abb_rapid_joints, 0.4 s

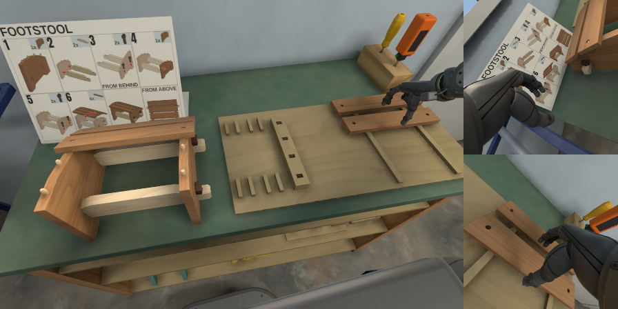R joints 109 88 -121 82 95 -41 -4, 497 -576 821, -1 1 -100, 100 -5 -1, 68, tips 13 -1 105, 20 80 106, 5 80 105, -9 34 55, -18 33 50. L joints 102 71 -96 74 118 -69 -46, 559 416 950, 0 0 -100, -71 71 0, 42, tips 12 -12 104, 20 -67 105, 6 -67 105, -8 -34 55, -18 -33 50. Torso joints 608. Base. Head -13 53. Camera 137 -29 1269, 57 -13 -81, -22 -97 -1
T_ROB_R: MoveAbsJ [109.3,87.7,-121.3,82.1,94.9,-41.3,-4.3], vmax, fine, tool0;
T_ROB_R: g_MoveTo 68.3;
T_ROB_R: Set_thumb [12.7,-1.3,104.8];
T_ROB_R: Set_index [20.3,79.6,105.7];
T_ROB_R: Set_middle [5.4,79.5,105.2];
T_ROB_R: Set_ring [-8.7,34.3,55.1];
T_ROB_R: Set_little [-18.2,33.3,49.8];
T_ROB_L: MoveAbsJ [102.0,70.6,-95.6,73.6,118.3,-69.0,-45.6], vmax, fine, tool0;
T_ROB_L: g_MoveTo 42.5;
T_ROB_L: Set_thumb [12.4,-11.7,104.2];
T_ROB_L: Set_index [20.5,-66.7,105.1];
T_ROB_L: Set_middle [5.7,-66.8,104.9];
T_ROB_L: Set_ring [-8.0,-34.1,55.3];
T_ROB_L: Set_little [-18.1,-33.1,49.7];
Set_torso [607.8];
Set_base [0.0,0.0,0.0];
Set_head [-12.8,53.3];

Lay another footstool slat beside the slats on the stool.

T_ROB_R: MoveAbsJ [108.1,87.2,-121.4,79.1,97.5,-39.7,-7.6], vmax, fine, tool0;
T_ROB_R: Set_thumb [12.8,-1.2,104.8];
T_ROB_R: Set_index [20.3,78.9,105.7];
T_ROB_R: Set_middle [5.4,80.0,105.1];
T_ROB_R: Set_little [-18.0,33.3,49.9];
T_ROB_L: g_MoveTo 42.6;
T_ROB_L: Set_thumb [12.5,-11.5,104.5];
T_ROB_L: Set_middle [5.7,-66.9,104.9];
T_ROB_L: Set_ring [-8.0,-34.3,55.4];
T_ROB_L: Set_little [-17.4,-33.4,49.1];
Set_head [-12.7,53.2];
